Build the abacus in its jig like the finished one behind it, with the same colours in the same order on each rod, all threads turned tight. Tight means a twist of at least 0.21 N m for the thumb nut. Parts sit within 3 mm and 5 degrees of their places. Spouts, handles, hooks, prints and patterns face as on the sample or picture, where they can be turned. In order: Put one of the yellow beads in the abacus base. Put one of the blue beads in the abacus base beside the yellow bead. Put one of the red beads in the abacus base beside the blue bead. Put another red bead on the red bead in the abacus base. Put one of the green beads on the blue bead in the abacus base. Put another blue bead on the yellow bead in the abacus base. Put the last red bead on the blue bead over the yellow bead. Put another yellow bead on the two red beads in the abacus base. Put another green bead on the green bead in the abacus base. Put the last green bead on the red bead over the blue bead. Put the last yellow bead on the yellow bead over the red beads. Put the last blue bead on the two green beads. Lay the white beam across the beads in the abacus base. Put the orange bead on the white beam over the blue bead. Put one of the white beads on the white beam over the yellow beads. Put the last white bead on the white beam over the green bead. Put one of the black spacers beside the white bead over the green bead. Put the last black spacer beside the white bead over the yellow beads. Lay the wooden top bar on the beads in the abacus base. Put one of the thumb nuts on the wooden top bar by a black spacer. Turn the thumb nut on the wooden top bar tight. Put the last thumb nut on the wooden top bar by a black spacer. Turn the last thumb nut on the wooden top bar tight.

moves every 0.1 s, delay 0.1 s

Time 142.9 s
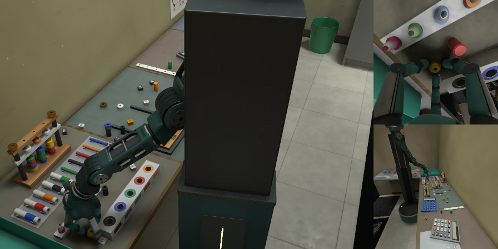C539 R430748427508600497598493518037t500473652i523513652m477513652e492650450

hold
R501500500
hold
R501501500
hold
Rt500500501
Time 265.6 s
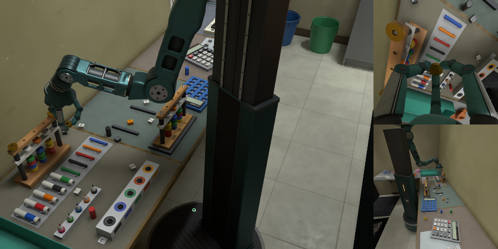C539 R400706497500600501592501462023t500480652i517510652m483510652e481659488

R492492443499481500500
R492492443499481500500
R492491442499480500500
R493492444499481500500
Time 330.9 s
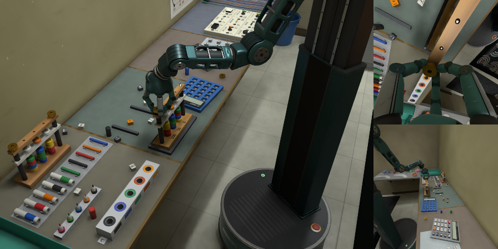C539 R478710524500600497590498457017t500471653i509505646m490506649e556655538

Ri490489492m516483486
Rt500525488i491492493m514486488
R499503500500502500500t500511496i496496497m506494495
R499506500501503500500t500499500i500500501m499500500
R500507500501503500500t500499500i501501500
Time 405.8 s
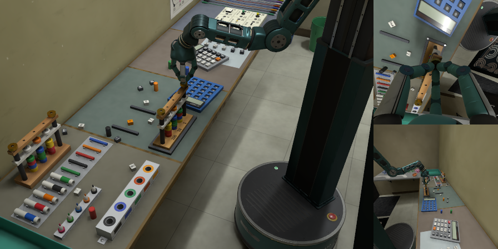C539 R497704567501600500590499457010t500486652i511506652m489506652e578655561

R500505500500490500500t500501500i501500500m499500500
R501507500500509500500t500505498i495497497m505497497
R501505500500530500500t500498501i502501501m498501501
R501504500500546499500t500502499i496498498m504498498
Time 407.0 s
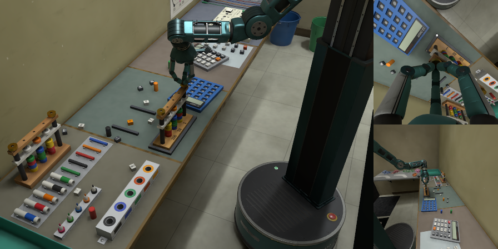C539 R497705567499600499456499410008t500489652i511506652m489506652e555639557

R502498500500511499500
R503497500500493499500t500495502
R503497500500472500500t500496501
R501498500500455500500t500499499
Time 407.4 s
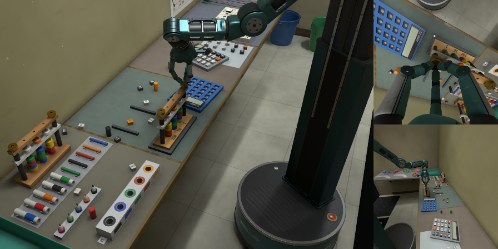C539 R497704567500600499462499408011t500484654i511506652m489506652e556640557

R501500500500446500500t500503498
R500500500501444500500
R500500500501443500500
R500500500500443500500
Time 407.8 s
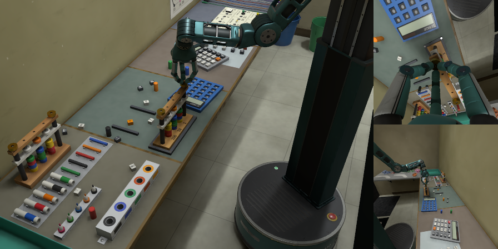C539 R497704567501600499538499407010t500486653i511506652m489506652e569650557

R501500501500444500500
R501500501500445501500
R500501501500455501500
R500503501500470501500
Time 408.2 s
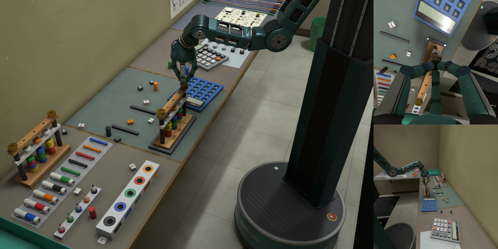C539 R497704567501600500590499457010t500487653i511506652m489506652e578655561

R500505501500490500500
R500507500500509500500
R500506499500529500500
R501505499500546499500
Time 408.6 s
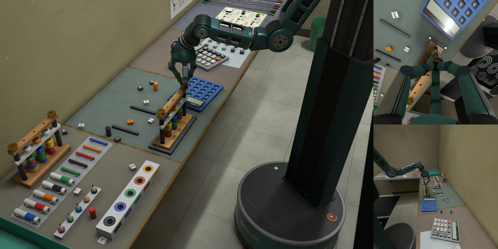C539 R497705568500600500587500452009t500487653i511506652m489506652e578655561

R500505499500555499500
R500505500500558499500t500501500
R500505500500558500500i501501502
R500505500501558499500m499501502
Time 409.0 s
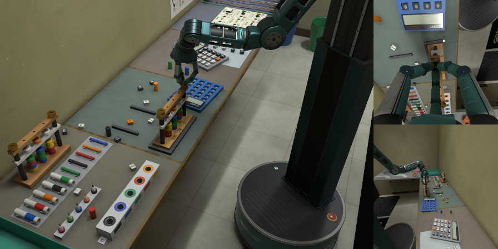C539 R497705567500600498529499404009t500487653i510506651m490506652e568649557

R500505499501558499500
R499505500500557499500
R500503500500546499500i502501502
R500500500501532499500t500502499
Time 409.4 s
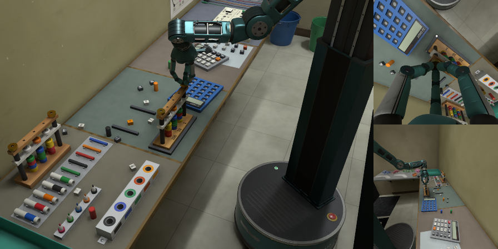C539 R497705567499600499456498410008t500486653i510506652m490506652e555639557

R500498500501511499500
R500496500500492499500i503502502m498501502
R500497500500471500500m498501501
R501498500500456500500i500500499m500500499
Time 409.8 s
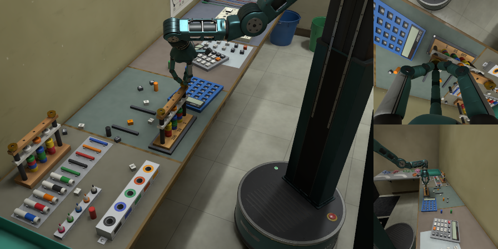C539 R497704567500600499462499407010t500488652i512507654m488507654e556640557

R502500500501447500500t500499500
R501499500501444500500
R501500500500443500500
R500500501500444500500
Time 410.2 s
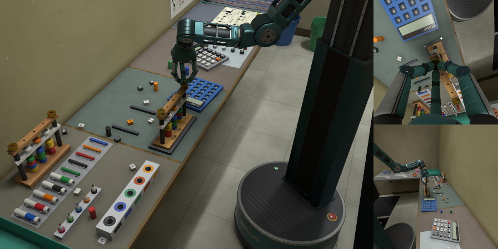C539 R497704567501600499538499407009t500487652i511507653m489506652e569650557

R500501501500444500500
R500500500500445501500
R501501501500455501500
R500503501500469501500
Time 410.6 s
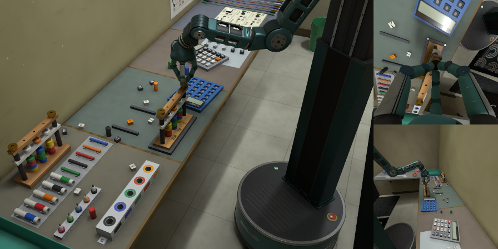C539 R497704567501600500590499457010t500487652i511507653m489507652e578655561

R500506501500490500500
R500507500500509500500
R501506499500530500500
R501506499500546499500
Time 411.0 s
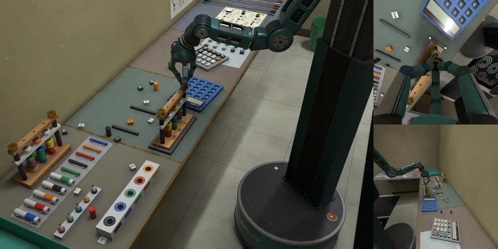C539 R497705568500600500587500451009t500487652i511506652m489506652e578655561

R500505499500555499500
R500505499500557499500
R500505499500558499500
R500505499501558499500
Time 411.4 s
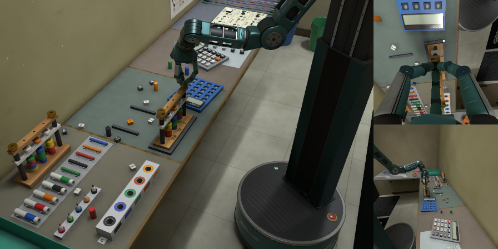C539 R497705567500600498529498404009t500487652i510506652m489506652e568649557

R500505500501558499500m499500501
R500504500501557499500t500501500i502501502
R500502500501546499500m499501502
R500500500501532499500
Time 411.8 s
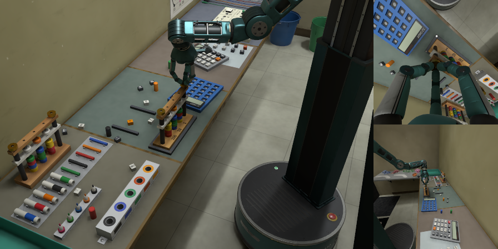C539 R497705567499600499456499410008t500487653i510506652m490506652e555639557

R500499500500518499500
hold
Ri502501501m498501501
Rt500502499i502501501
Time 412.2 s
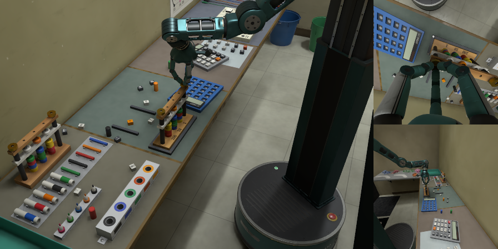C539 R497705567500600499443499418009t500487653i511506653m489506653e552637557

Rm498501501
R500499500500494500500
R500497500500485500500t500499500
R500497500500469500500i500500499m500500499
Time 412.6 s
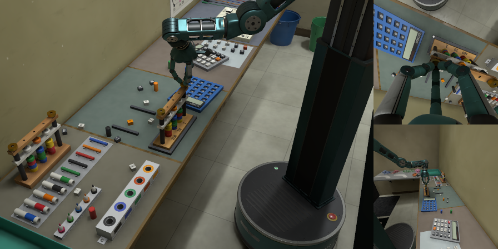C539 R497704567500600499451499413010t500488652i512507654m488507654e554638557

R500499500500455500500i499499499
R501500500500446501500
R501500500500444501500
R501500500501443500500
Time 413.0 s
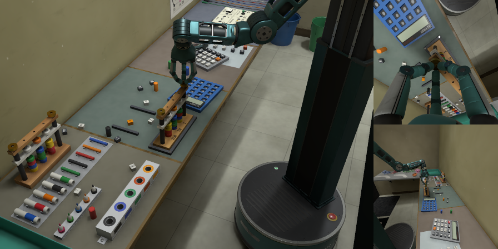C539 R497704567500600498518498402010t500487652i511507653m489507652e566648557

R501500501501444500500
R501500501500444500500
R500500501500445501500
R500502501500455501500
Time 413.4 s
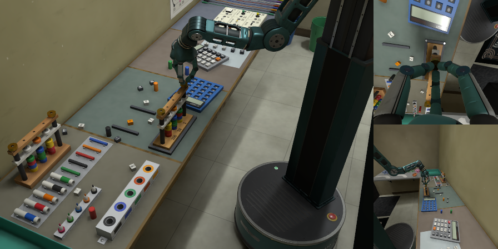C539 R497704567501600500583499444010t500487652i511507653m489507652e577654560

R500504500500470501500
R500505500500490500500
R500506500500509500500
R500506500500529500500
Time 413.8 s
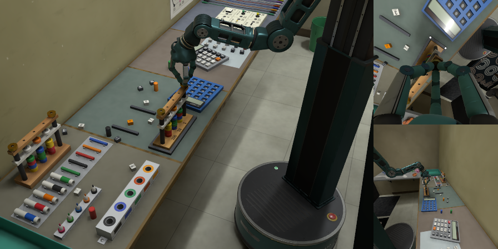C539 R497705567500600500592500462010t500487652i511506652m489507652e579655561

R501506500500546499500
R500505499500555499500
R500505499500558499500t500501500m500500501
R500505500500558499500
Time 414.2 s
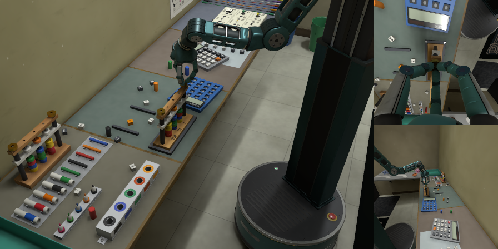C539 R497705567500600499547499412009t500486652i510506652m489506652e571651558

R500505500501558499500m500500501
R500505500501558499500i502501501
R500505500501557499500
R500502501501546499500t500502500i502501502
